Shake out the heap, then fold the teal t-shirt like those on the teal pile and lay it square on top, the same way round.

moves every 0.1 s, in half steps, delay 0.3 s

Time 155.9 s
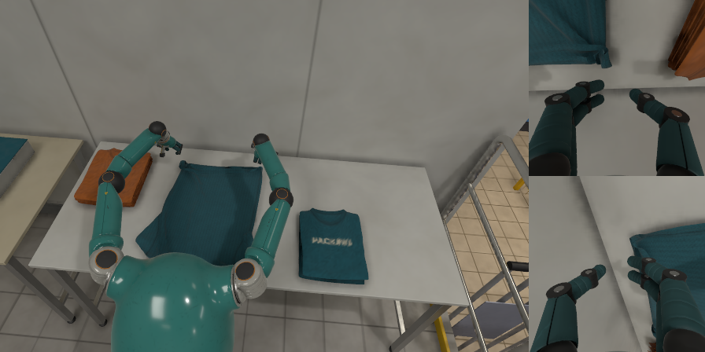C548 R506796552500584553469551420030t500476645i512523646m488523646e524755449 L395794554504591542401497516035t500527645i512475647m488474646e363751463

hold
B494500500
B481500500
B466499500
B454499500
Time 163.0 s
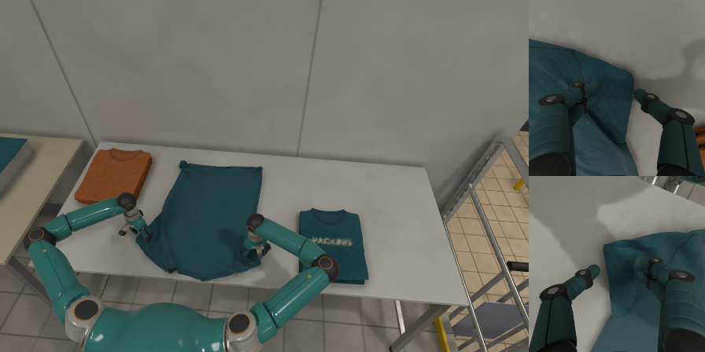C548 R501821428500600499404500474047t500467645i512531646m488532647e557756379 L376821449500600500413500549048t500533645i512468646m488468647e321755401

R500510500 L500512500500502500500
R500512500 L500512500
R500512500 L500510500
R500512500 L500510500
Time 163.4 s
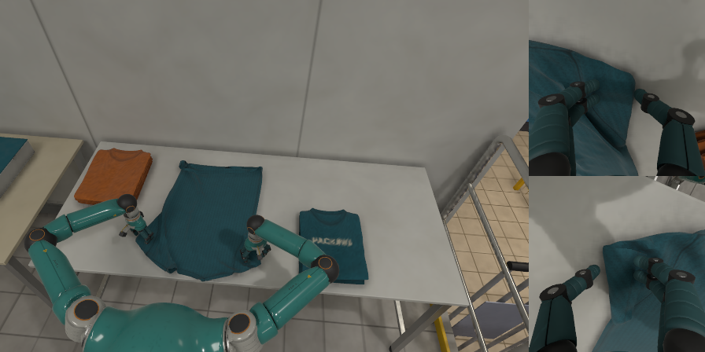C548 R501823428500600499403500474047t500467645i512531646m488532647e557757379 L376823449500600500413500549048t500533645i512468646m488468647e321756401

R500510500 L498512499
R500500500 L500500500
Ri500501501
hold
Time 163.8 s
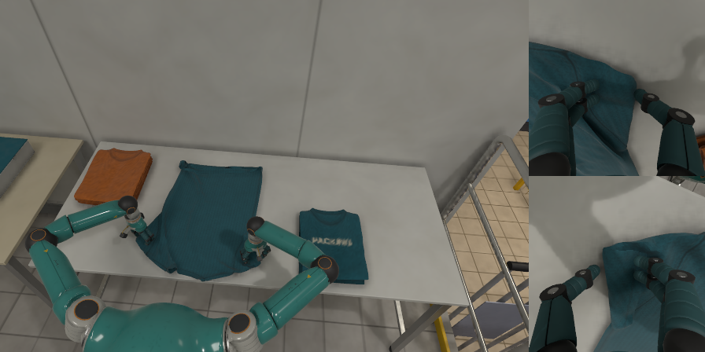C548 R500826428499600500404499474047t500467645i512531646m488532646e557758380 L376826449500600500413500550048t500533645i512468646m488468647e321757401

Ri500501501
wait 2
Ri500502500
R500502500
R500504500 L500504500
L500506500
R500504500 L500506500
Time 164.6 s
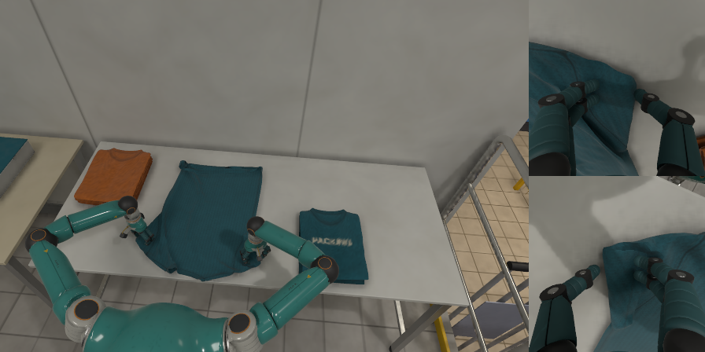C548 R500826428500600499404499474048t500467645i512532647m488532646e557758380 L376826449500600500413500550048t500533645i512468646m488468647e321757401

hold
Rm500500501
L499504502
hold
Li500500501
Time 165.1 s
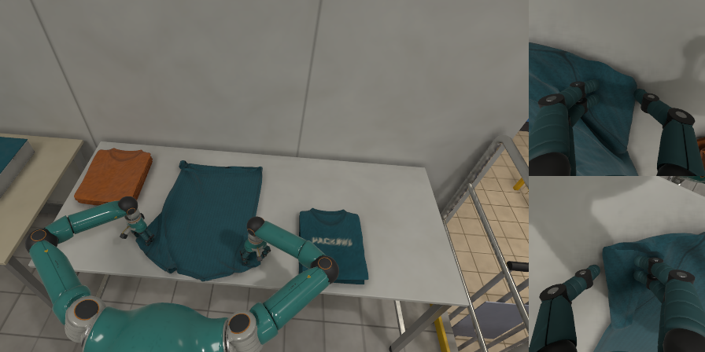C548 R500826428499600500404499474047t500467645i512532647m488532647e557758380 L376826449500600500413500550048t500533645i512468647m488468647e321757401

Rt500502500i500499500m500498500 Lt500499500i500501501m500502500
Rt500505500i500495500m500495500 L500504500t500495500i500505500m500505500
R500504500 L501504498
R498504499t500505500i500495500m500495500 L501504498t500495500i500506500m500505500
R498504499t500505500i500495500m500495500 L503504500t500495500i500505500m500505500
R498504499t500505500i500495500m500495500 L503506500t500495500i500505500m500505500
Rt500505500i500495500m500495500 Lt500495500i500505500m500505500
R500506500t500505500i500495500m500495500 L501504498t500495500i500505500m500505500
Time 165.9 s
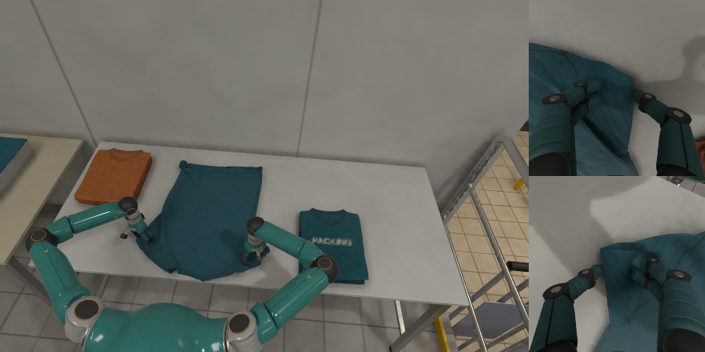C548 R500826428499600500404499474039t500472645i512528646m488528647e557759380 L377826449501600500413500550040t500529645i512472647m488471647e321757401

R498506499t500505500i500496500m500495500 L501506498t500495500i500505500
R498504499t500505500i500496500m500495500 L501506498t500495500i500505500m500504500
R500504500t500505500i500496500m500496500 Lt500495500i500505500m500504500
R499506502t500505500i500496500m500496500 L501504498t500495500i500505500m500504500
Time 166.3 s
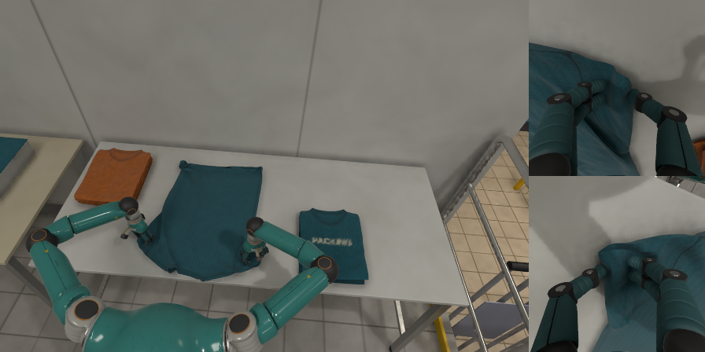C548 R499826427499600500404499474027t500479645i512522646m488523646e556759380 L377827449501600500413500550027t500522645i512478647m488477646e321757401

R497506500t500505500i500496500m500496500 L503506500t500495500i500505500m500504500
Rt500505500i500496501m500496501 Lt500495500i500505500m500504501
R500504500t500505500i500496501m500497501 L500506500t500495500i500505500
R500504500t500506500i500496501m500496501 L501506498t500495500i500505500m500504501
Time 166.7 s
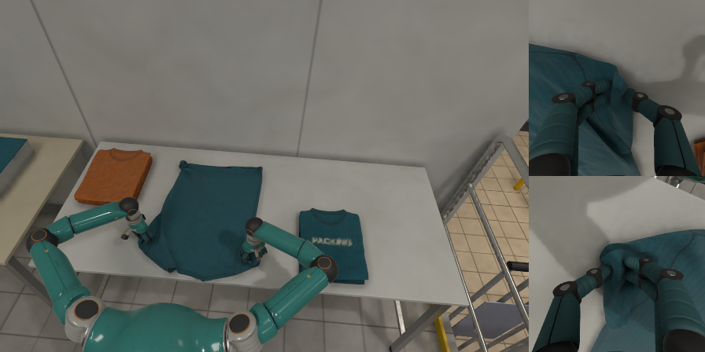C548 R499826427499600500404499474017t500484646i512518646m488518646e556759380 L378827448501600500413500550017t500517645i512483647m488481646e321757402

R498506499t500506500i500494500m500495500 Lt500495500i500505500m500505500
Rt500506500i500494500m500495500 L500506500t500494500i500505500m500505500
Rt500506500i500494500m500495500 Lt500494500i500506500m500505500
Rt500507499i500494499m500495500 Lt500493499i500506499m500505500
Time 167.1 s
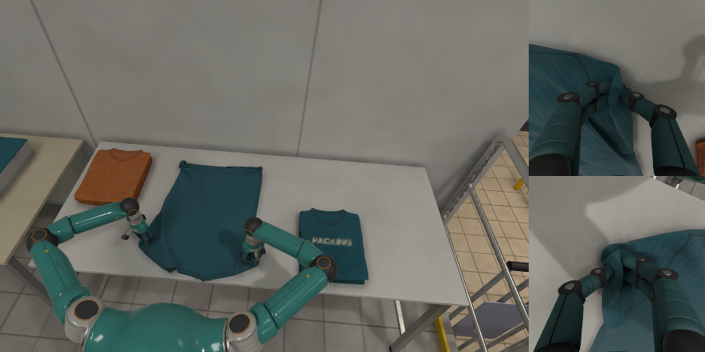C548 R498826427499600500404499474007t500490646i512514647m488514647e556759381 L378826448501600500413500550009t500512646i512488647m488484647e321757402

Rt500502499i500498499m500494500 Lt500498499i500507499m500505500
Rm500493499 Lt500494497i500504498m500502499
Rt500512495i500491497m500492497 Lt500482491i500513494m500511495
Rt500524487i500482492m500485492 Lt500472484i500521489m500519491
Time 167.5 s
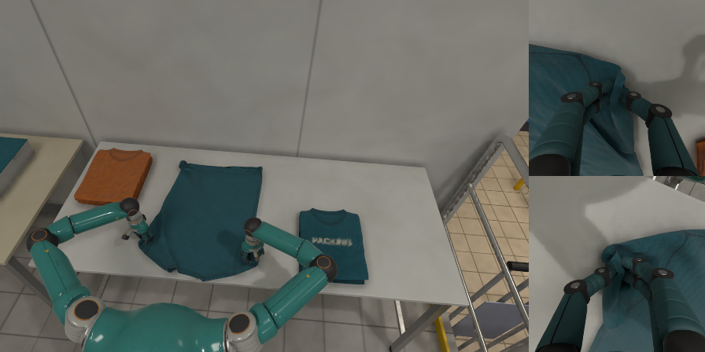C548 R498826427499600500404499474002t500493647i512511648m488512647e556759381 L378826448501600500413500550004t500510647i512490648m488487647e321757402

Rt500532479i500475487m500478487 Lt500468480i500525487m500523489
Rt500531479i500475487m500477488 Lt500469480
L500504500
Rm500478489
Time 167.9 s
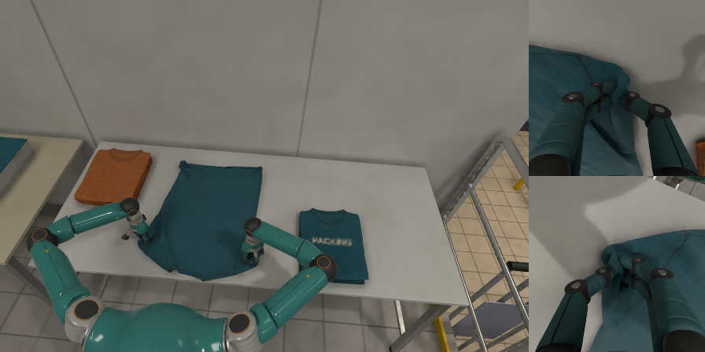C548 R498826427499600500404499474000t500495646i512510647m488509646e556759381 L378827448500600500413500550000t500506645i512492647m488490645e321757402

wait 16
R502496501 L498494499499496502500
R503488500 L500484497499490502500
R502480497 L499476494500484500500
R504476495503500500500 L499472492500482500500
R504484495 L497480488500488500500
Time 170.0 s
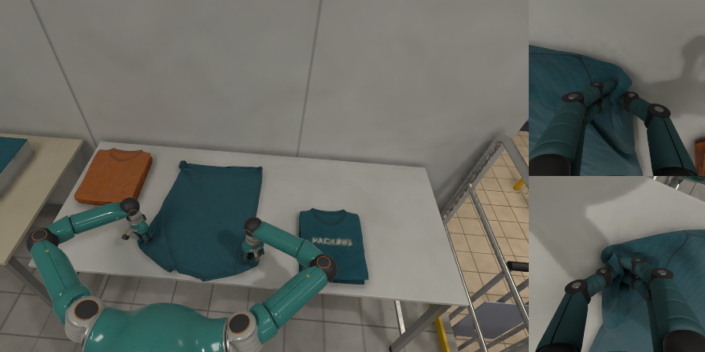C548 R498825427500600499404499474000t500495645i512509646m488509646e556758381 L378826448500600500412500548000t500506645i512492647m488491645e321757402

R505494494 L498494486
R506500492 L499502482
R507500490 L499502477
R507500487 L500500473
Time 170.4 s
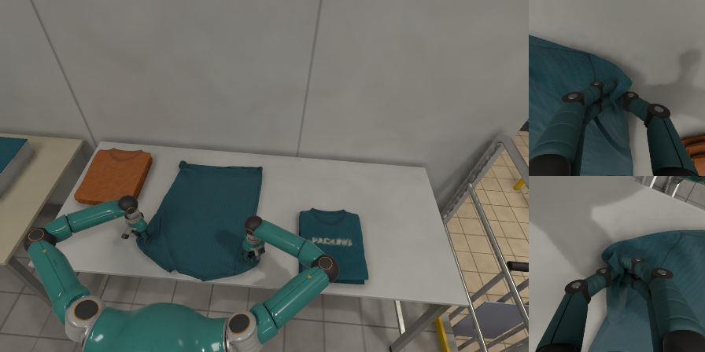C548 R499821426500600501403500474000t500495645i512509646m488509646e557757379 L378821446500600500408500539000t500506645i512492647m488491645e320755400

R508500486 L501500468
R508500486 L502500467
R509500484 L503500462
R511500481 L503500458
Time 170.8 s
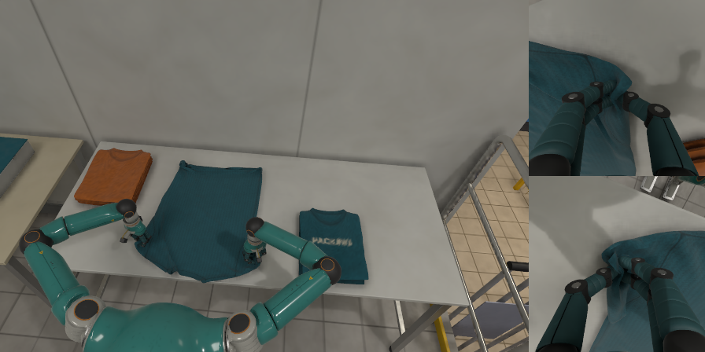C548 R500821424500600501404500474000t500495645i512509646m488509646e559756377 L378821440500600500408500539000t500506645i512492647m488491645e317754398

R512500479 L502500457
R510500483 L503500462
R507500487 L503500472
L502500484498498499500
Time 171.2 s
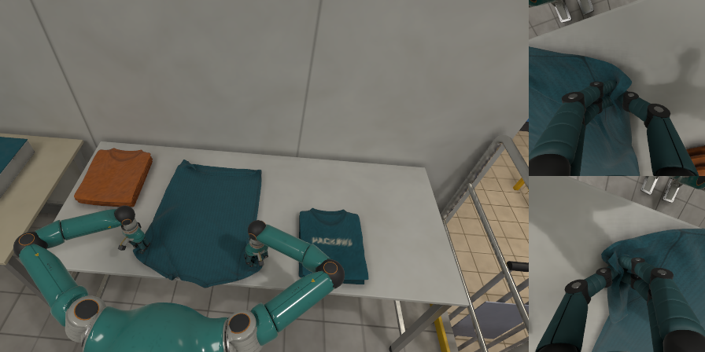C548 R502821420500600501404500474000t500495645i512509646m488509646e560755374 L378821433500600500408500539000t500506645i512492647m488491645e315753395

hold
hold
hold
hold
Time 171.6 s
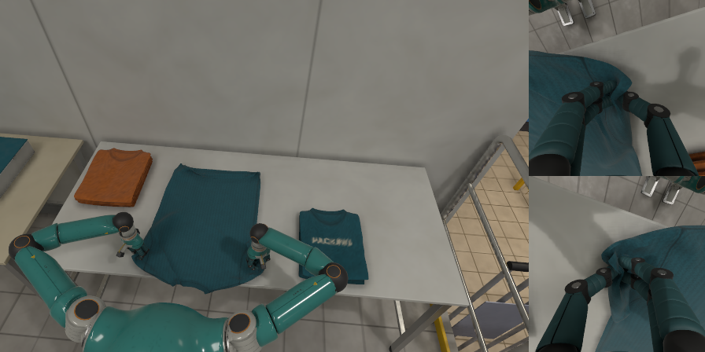C548 R504821418500600501404500474000t500495645i512509646m488509646e562755371 L379821427500600500408500538000t500506645i512492647m488491645e314753393

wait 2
R504500498 L494500501
R505500496 L492500501
R505500496497502500500 L489500502502502501500
R505500496 L489500502
R505500496 L489500502
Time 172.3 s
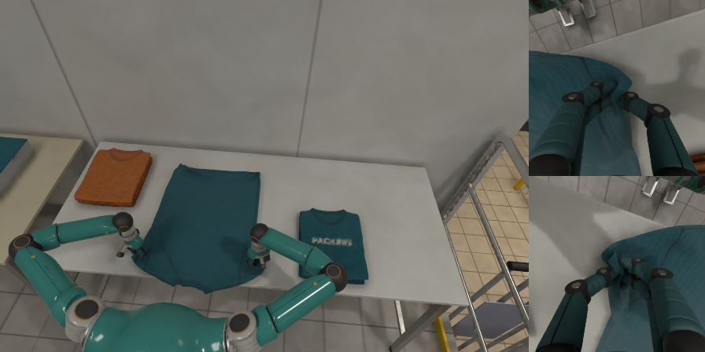C548 R504821418500600501404500474000t500495645i512509646m488509646e562755371 L378821427500600499408500538000t500506645i512492647m488491645e313753393

R505500496 L489500502
hold
hold
hold
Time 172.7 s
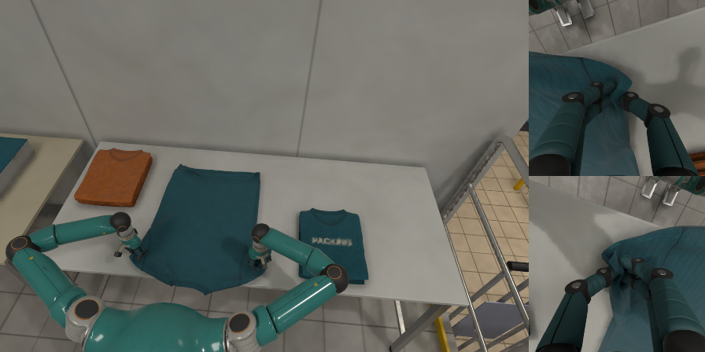C548 R505821417500600499403500474000t500495645i512509646m488509646e563754370 L376821427500600500408500539000t500506645i512492647m488491645e312752391

hold
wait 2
L506488499
L514478498
L522468496e510486510
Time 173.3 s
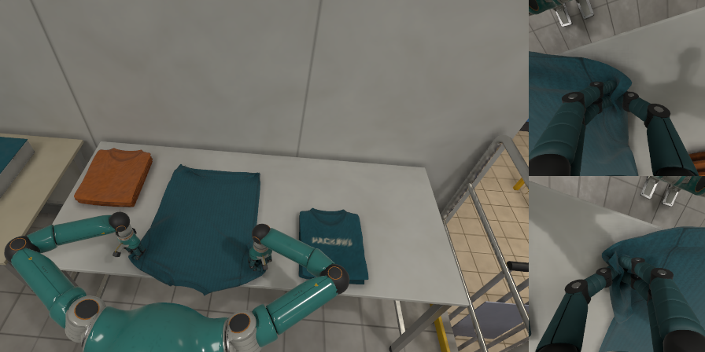C548 R506821417500600499403500475000t500495645i512509646m488509646e563754370 L375821427500600500408500539000t500506645i512492647m488491645e312752391

L528464496e518482516
L532462496e519486519
L535466496
L537468497
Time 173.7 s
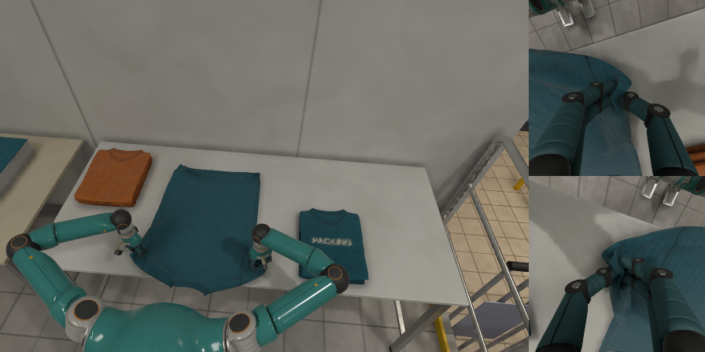C548 R506821417500600499403500474000t500495645i512509646m488509646e563754370 L379816427500600500408500539000t500506645i512492647m488491645e313751392

L538472495
L540474497498500499500
L545476496
L545480496
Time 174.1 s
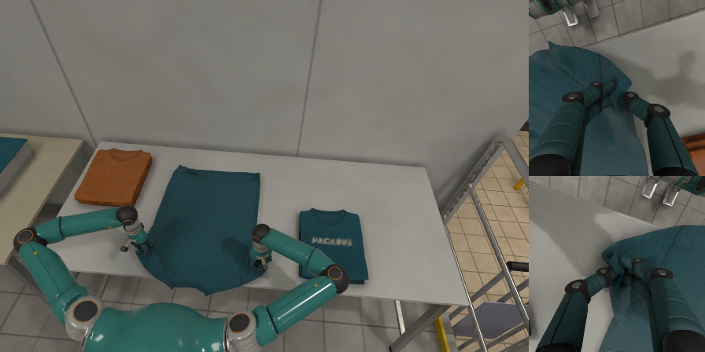C548 R506821417500600499403500475000t500495645i512509646m488509646e563754370 L387808426499600500408499539000t500506645i512492647m488491645e318748397

L548482495500502500500
L548486495
L547490497
L547498497
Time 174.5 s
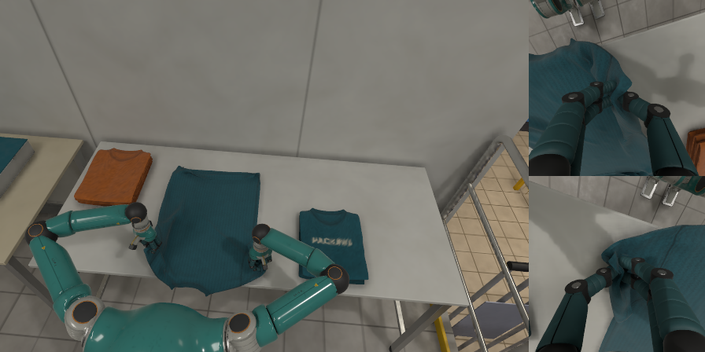C548 R506821417500600499403500475000t500495645i512509646m488509646e563754370 L398803425500600500408500540000t500506645i512492647m488491645e327747404

L548506495501502498500
L548514495
L546520494500502500500
L545522496
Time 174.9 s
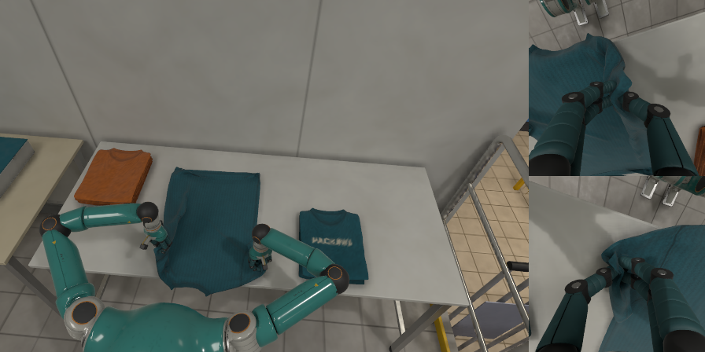C548 R506821417500600499403500475000t500495645i512509646m488509646e563754370 L408802424500600500408500540000t500506645i512492647m488491645e336747410

L544524497e540506519
L541528495
L538528495501502498500
L535530496
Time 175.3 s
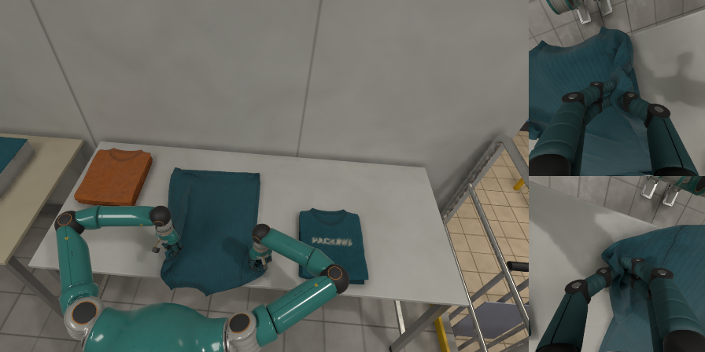C548 R506821417500600499403500475000t500495645i512509646m488509646e563754370 L418807423500600500409500541000t500506645i512492647m488491645e345749415

L534534497
L532538496
L530538497
L524534498
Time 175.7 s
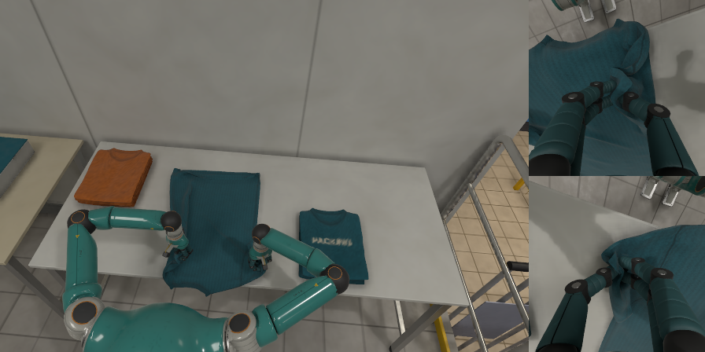C548 R506821417500600499403500475000t500495645i512509646m488509646e563754370 L425813423500600500409500542000t500506645i512492647m488491645e351752418

L516526499
L508514499
hold
hold
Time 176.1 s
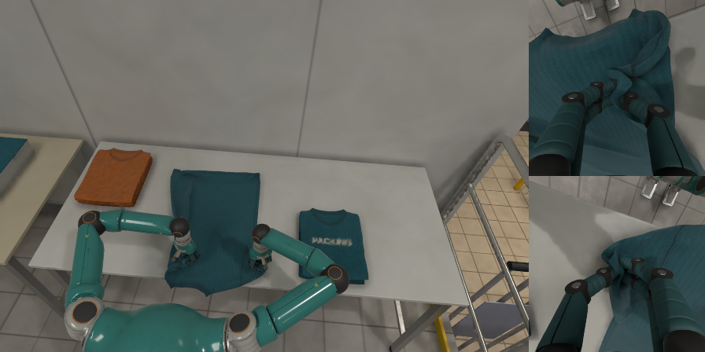C548 R506821417500600499403500475000t500495645i512509646m488509646e563754370 L432821422500600500409500542000t500506645i512492647m488491645e358757420

L500500500
hold
L500498500
L494486501
L489472502
L483458503
L479450502499500502500
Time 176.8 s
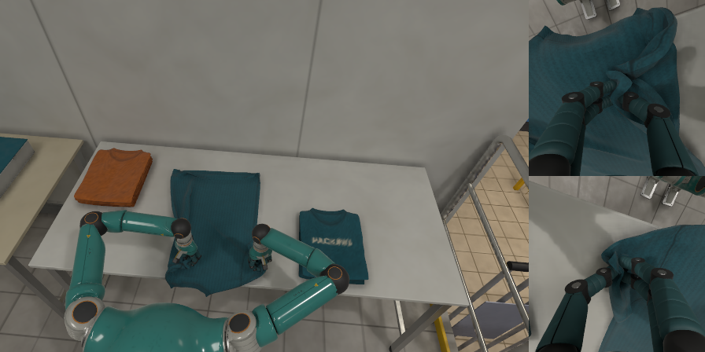C548 R506821417500600499403500475000t500495645i512509646m488509646e563754370 L432822422500600500409500542000t500506645i512492647m488491645e358757420

L473450503
L472454502
L469458502
L468460504499500502500
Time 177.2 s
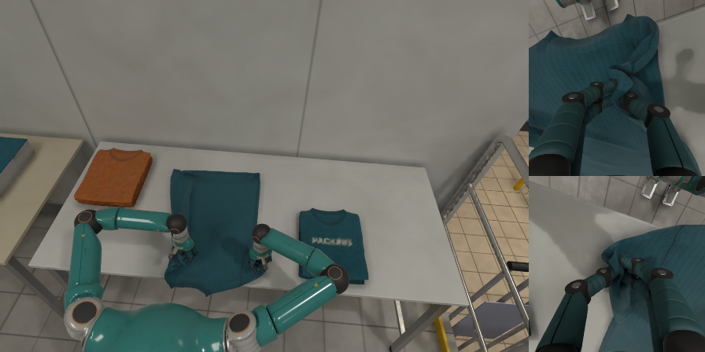C548 R506821417500600499403500475000t500495645i512509646m488509646e563754370 L428812422500600500409500542000t500506645i512492647m488491645e353752419

L464462506500500507500
L460464503501500513500
L455466504501500516500e485468487
L452468505501500516500
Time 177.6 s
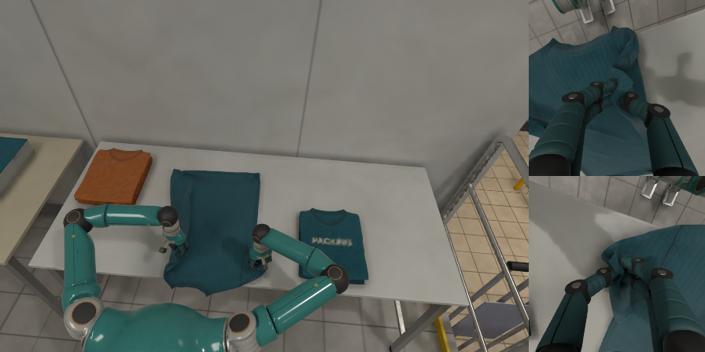C548 R506821417500600499403500475000t500496645i512509646m488509646e563754370 L421803423499600500409499542000t500506645i512492647m488491645e347747416

L449474505501500516500
L449482505502500514500
L449492505503500517500e483478485
L450498504501500518500e489470485
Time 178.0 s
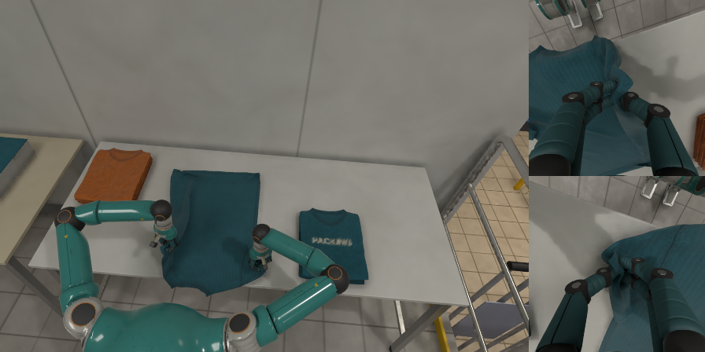C548 R506821416500600499403500475000t500496645i512509646m488509646e563754370 L410795424488599500410489542000t500506645i512492646m488491645e344741413

L450502504500500520500e491472486
L449508505502500521500e492476487
L449512505502500521500e493472485
L448516504503500520500e492480487
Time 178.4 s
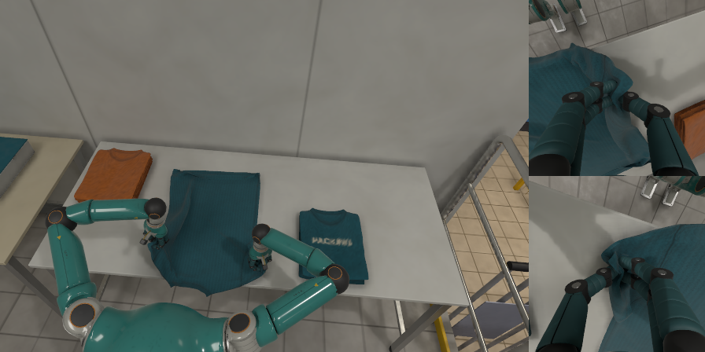C548 R506821416500600499403500475000t500496645i512509646m488509646e563754370 L399794425476597502412477542000t500506645i512492646m488491645e340736410

L456516503503500517500e490494493
L468516504501500513500e494502498
L483510503
hold
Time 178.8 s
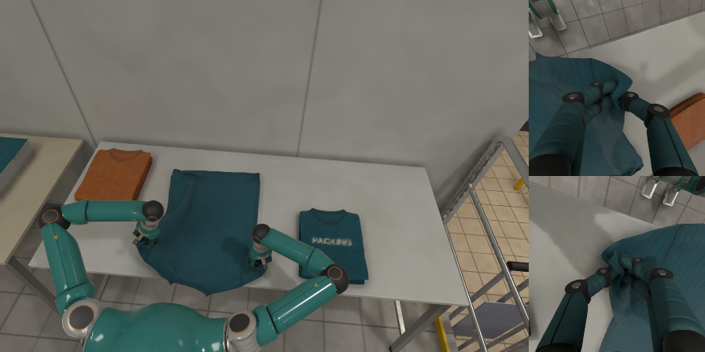C548 R506821417500600500403500475000t500496645i512509646m488509646e563754370 L387797426462592503416464541000t500506645i512492646m488491645e338733407

hold
hold
hold
hold
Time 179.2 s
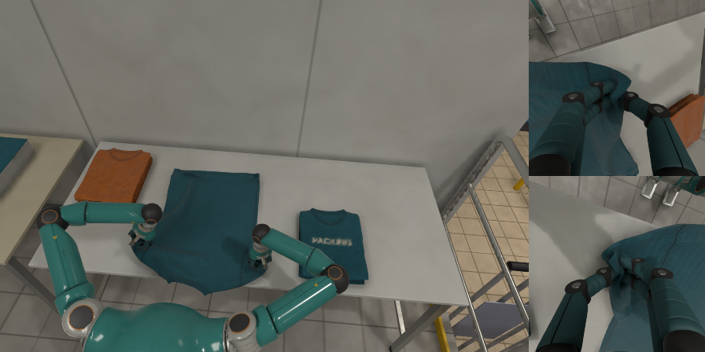C548 R506821416500600499403500475000t500496645i512509646m488509646e563754370 L384798426458591503418461541000t500506645i512492646m488491645e338733407

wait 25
L493504500501500508500
L486510502502500514500e518492506
L484516501503500520500e527484507
L484522501502500524500e538486513
L487526501502500528500e551486518
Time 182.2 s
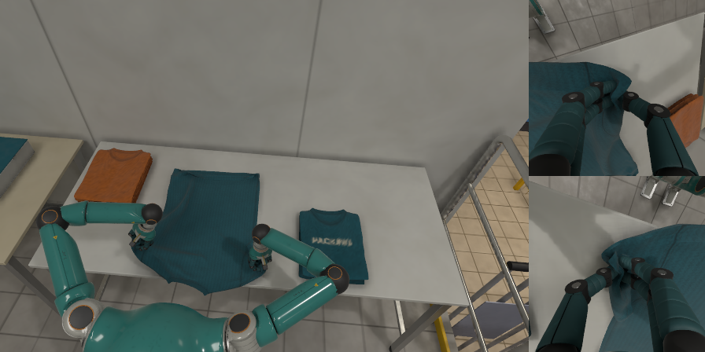C548 R506821416500600499403500475000t500496645i512509646m488509646e563754370 L383799426454589503419457541000t500506645i512492646m488491645e339732408

L489528502502500528500e560488519
L494530501504502525500e561490517
L500532500503502520500e558494515
L506536499501500513500e552498513
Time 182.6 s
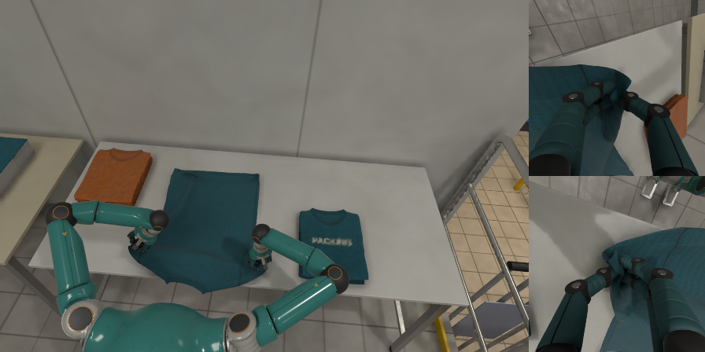C548 R506821417500600499403500475000t500496645i512509647m488509646e563754370 L379804426439579505429442540000t500505645i512492646m488491645e350729411

L511538498e538508513
L516534499501500496500
L520530497500500490500
L522524496498500489500
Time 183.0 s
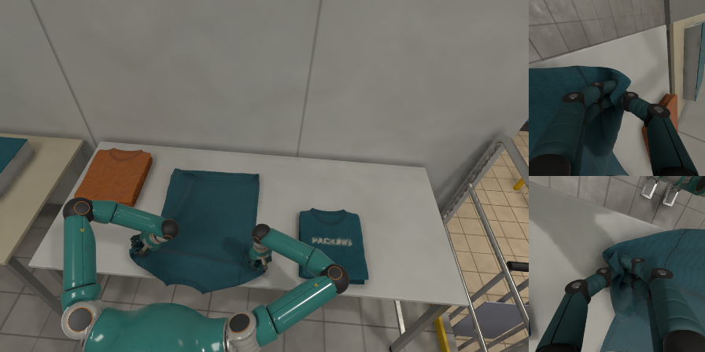C548 R506821416500600499403500475000t500496645i512509647m488509646e563754370 L380811427429570506437433540000t500505645i512493646m488491645e361729414

L530522497498500486500
L535520496499500484500
L537516497499500484500
L534510497499500487500
